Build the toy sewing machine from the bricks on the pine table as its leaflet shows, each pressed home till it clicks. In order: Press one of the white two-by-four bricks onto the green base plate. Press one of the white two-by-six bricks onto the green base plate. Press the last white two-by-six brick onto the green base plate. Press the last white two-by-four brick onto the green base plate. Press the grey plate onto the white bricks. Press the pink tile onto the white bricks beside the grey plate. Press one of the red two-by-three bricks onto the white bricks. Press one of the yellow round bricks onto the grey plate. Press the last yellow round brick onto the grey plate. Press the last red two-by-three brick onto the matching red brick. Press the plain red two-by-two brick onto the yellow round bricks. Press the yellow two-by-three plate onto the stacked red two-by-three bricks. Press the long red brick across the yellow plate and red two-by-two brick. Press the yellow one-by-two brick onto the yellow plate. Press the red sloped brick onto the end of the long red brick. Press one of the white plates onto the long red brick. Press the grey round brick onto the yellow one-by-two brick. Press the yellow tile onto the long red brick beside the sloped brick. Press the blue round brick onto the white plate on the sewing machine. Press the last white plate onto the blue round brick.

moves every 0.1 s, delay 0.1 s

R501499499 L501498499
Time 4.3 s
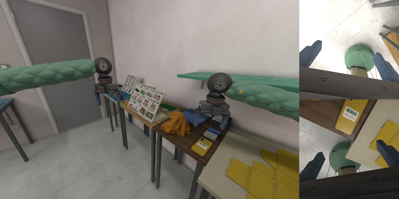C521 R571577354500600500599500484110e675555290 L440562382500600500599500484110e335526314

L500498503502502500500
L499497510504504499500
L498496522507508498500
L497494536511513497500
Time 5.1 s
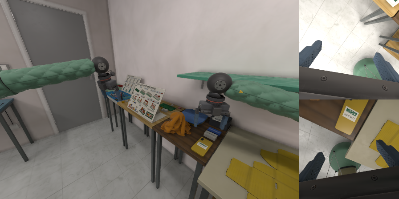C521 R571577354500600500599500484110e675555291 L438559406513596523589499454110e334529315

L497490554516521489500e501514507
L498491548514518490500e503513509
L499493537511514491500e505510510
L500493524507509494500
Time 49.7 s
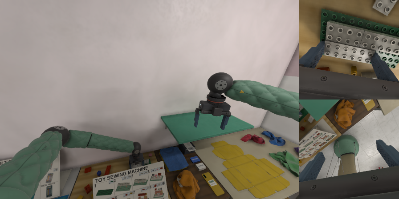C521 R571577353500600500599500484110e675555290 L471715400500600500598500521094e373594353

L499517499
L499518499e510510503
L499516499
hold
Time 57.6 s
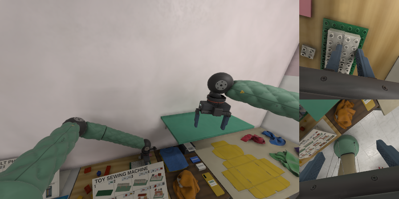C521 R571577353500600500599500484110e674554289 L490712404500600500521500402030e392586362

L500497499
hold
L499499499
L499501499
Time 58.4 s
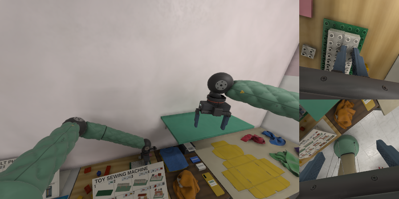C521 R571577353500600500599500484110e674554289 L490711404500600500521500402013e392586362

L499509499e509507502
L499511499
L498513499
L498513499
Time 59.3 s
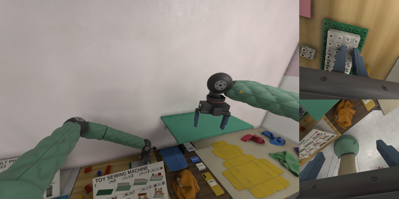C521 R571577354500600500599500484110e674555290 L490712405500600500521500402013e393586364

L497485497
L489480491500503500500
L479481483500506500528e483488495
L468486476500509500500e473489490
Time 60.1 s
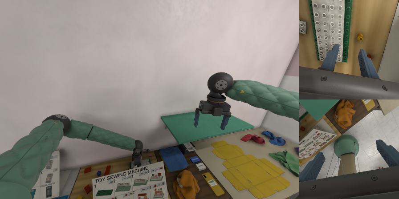C521 R571577353500600500599500484110e675554289 L473704391500600500503500400041e374578355

L456501467500513500500e465498477
L456502467499512500500e461510470
L456503468499512500500e462511468
L461506472500511500500
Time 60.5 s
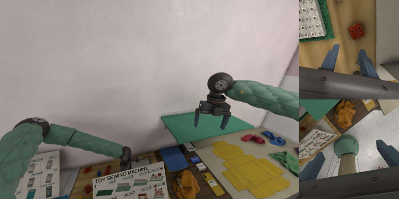C521 R571577353500600500599500484110e675554289 L454705377500600500484500401041e355577342

L469507477500509500500
L480510484500506501500
L489510491500503501500e495510494
L497505496
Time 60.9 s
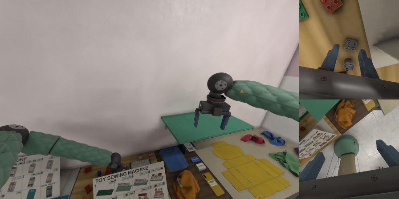C521 R571577353500600500599500484110e675555290 L440709368500600500471500404041e345579333

hold
hold
hold
hold
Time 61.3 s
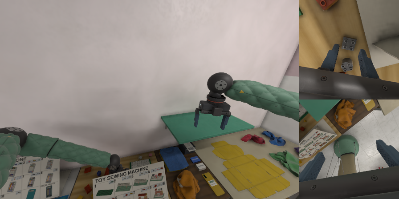C521 R571577353500600500599500484110e675554289 L439710366500600500470500405041e343581331

hold
L501499500
hold
hold
hold
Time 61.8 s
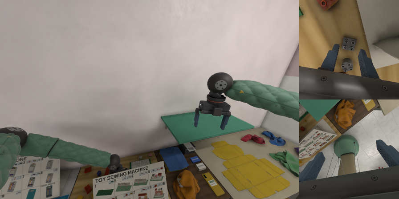C521 R571577353500600500599500484110e675554289 L439711367500600500470500405041e343581331

L501501499
L501505499
L501511499500499500500
L500514499
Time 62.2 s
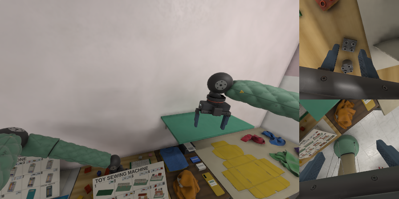C521 R571577353500600500599500484110e675554289 L439713367500600500470500404041e344581332

L500512498
L500508498
hold
hold
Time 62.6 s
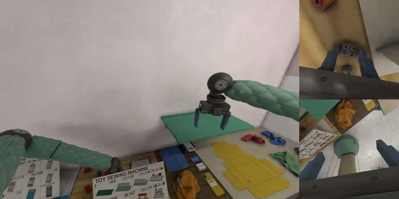C521 R571577353500600500599500484110e675554289 L439718366500600500471500404041e345584332

L501498499500500500470
hold
hold
L500499499
hold
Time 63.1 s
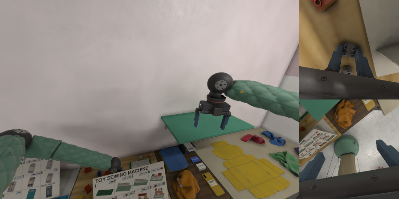C521 R571577353500600500599500484110e675554289 L439718367500600500471500404024e346585333

hold
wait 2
L501492500
L503485503500498500500
L512481514500493500500
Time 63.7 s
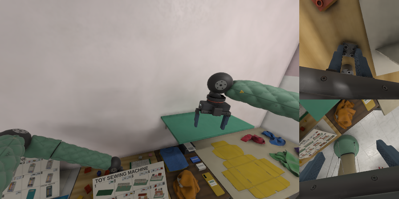C521 R571577353500600500599500484110e675554289 L440716367500600500471500404024e345584332

L521481527500489500500e520496520
L529485537500485500500e529498527
L535487544501483500500
L536490545501482500500
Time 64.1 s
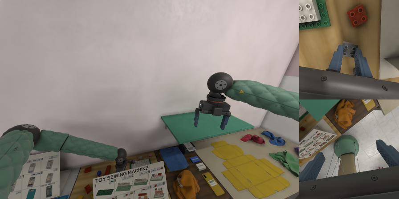C521 R571577353500600500599500484110e675555290 L449709381500600500490500401024e351582339

L534492543500482500500
L529494537500485500500e537506525
L524497530501488500500
L516501520501492500500
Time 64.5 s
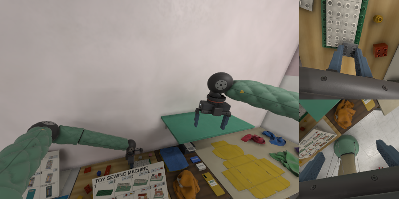C521 R571577353500600500599500484110e675554289 L462707398500600499514499401024e365584348

L509505512500494500500
L503504504
L501501500
hold
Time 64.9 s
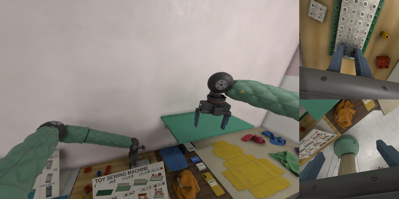C521 R571577353500600500599500484110e675554289 L466708403500600499521500402024e371586352

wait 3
L499499499
hold
L499499499
hold
hold
L500500499
L500502499
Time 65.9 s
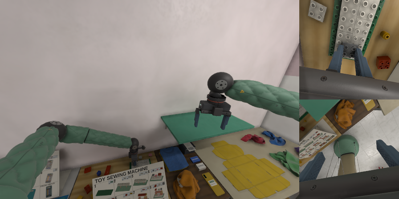C521 R571577353500600500599500484110e675554289 L466708403500600500521500402024e371586352

L500503499
L500502499
L500503499
L500504499
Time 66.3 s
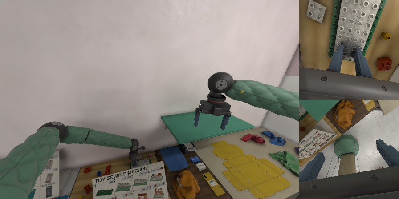C521 R571577353500600500599500484110e675554289 L466710403500600500521500402024e371587352

L500506499
L500508499
hold
hold
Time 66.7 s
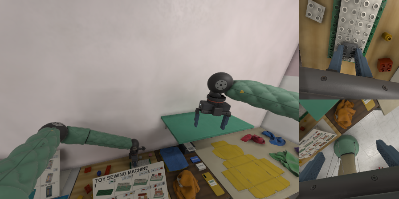C521 R571577353500600500599500484110e675554289 L466711404500600500521500402024e372588353

L499502499
L499499499
hold
L500499499501500500510
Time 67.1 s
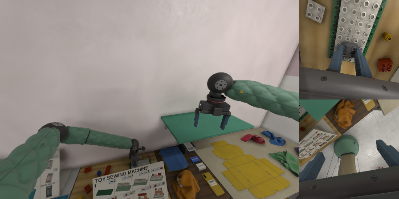C521 R571577353500600500599500484110e674554289 L466711403500600500521500402024e371588352

L500499498501500500506
hold
hold
hold
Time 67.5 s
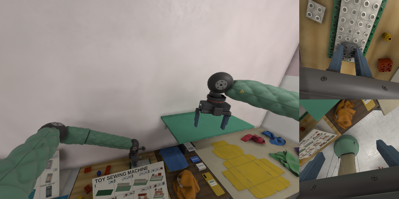C521 R571577353500600500599500484110e675554289 L466711403500600500521500402024e371588352

hold
hold
hold
L499497499
L500491499
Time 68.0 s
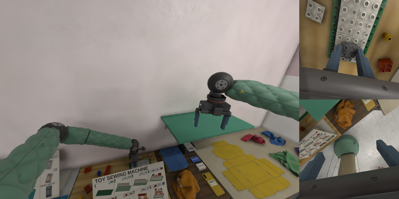C521 R571577353500600500599500484110e675554289 L466711403500600500521500402030e371588352

L502485501500497499500e505494504
L509483507500488498500e509496506
L516486513501478497517
L522493517502472497500
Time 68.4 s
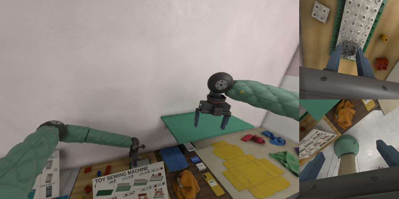C521 R571577353500600500599500484110e675554289 L468706404501600500529500404030e371585352

L525497519502469497500
L526499520503467496500e526513511
L525500521504466496500e527512511
L523500521504467497500e527514510
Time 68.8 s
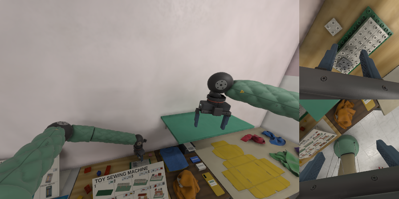C521 R571577353500600500599500484110e675554289 L478705413505600505568500427047e378589355

L524501520504467498500e530516510
L524501520504467498500e532515510
L524501521505467498500e535513511
L523504520505467499500
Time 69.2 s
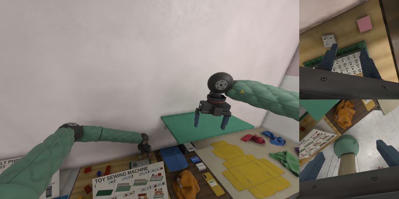C521 R571577353500600500599500484110e675554289 L489706422504599513595500469047e388593359

L522505519505468500500
L516507515504475500500
L510508509503485500500
L503505503501493500500
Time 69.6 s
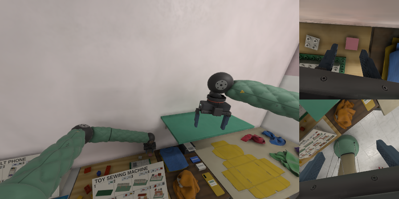C521 R571577353500600500599500484110e674554288 L498709431497598519599500513047e400599362

L500500500
hold
hold
L499502499
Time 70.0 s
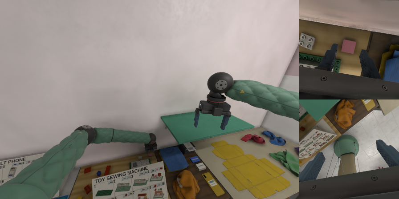C521 R571577352500600500599500484110e674554289 L499710432496598520598500520047e402600362

L499507499
L499513499e512510500
L499516500e514511500
L499513500
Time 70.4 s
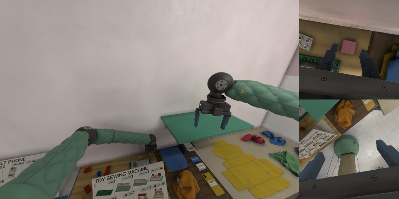C521 R571577353500600500599500484110e674554289 L499714432496598520598500519047e404602362

L498509499
L498504498
hold
hold
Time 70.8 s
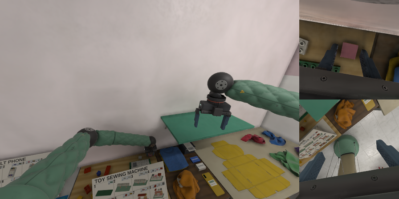C521 R571577352500600500599500484110e674554288 L499719432496598520598500519047e405604362

L499498499501500500470
hold
hold
L499499500
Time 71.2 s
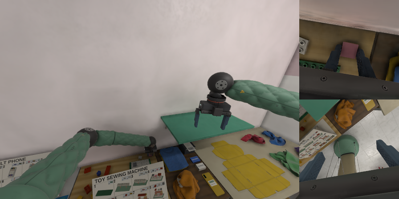C521 R571577352500600500599500484110e674554289 L499719432496598521598500519031e405604362

hold
hold
L499493498
L498486497
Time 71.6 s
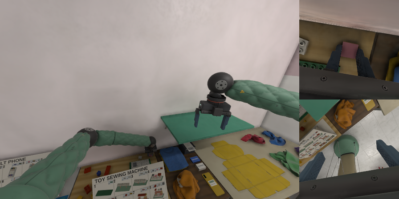C521 R571577353500600500599500484110e674554289 L499719432496598521598500519030e405604362

L492478489
L484476478e481489498
L477479467499499500500e474489495
L473485460e469492491
